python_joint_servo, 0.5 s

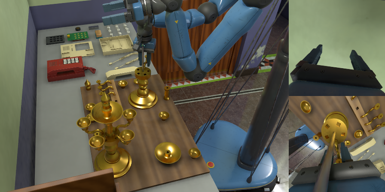R joints -48 50 53 0 -104 127, 488 248 207, -2 -1 -100, 98 20 -2, 26. L joints 30 24 141 0 -84 0, 530 476 538, 85 49 -17, -50 87 0, 90. Torso joints 714. Base. Camera 44 1235 955, 31 -68 -66, -91 -42 0
right.servo_j([-0.846, 0.881, 0.918, 0.007, -1.816, 2.215])
right.gripper.move(0.026)
left.servo_j([0.526, 0.413, 2.461, 0.004, -1.472, 0.001])
left.gripper.move(0.090)
torso.move(0.714)
base.move(0.000, 0.000, 0.000)

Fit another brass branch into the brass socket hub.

right.servo_j([-0.841, 0.906, 0.984, -0.019, -1.917, 2.168])
left.servo_j([0.488, 0.379, 2.407, -0.052, -1.576, 0.026])
left.gripper.move(0.030)
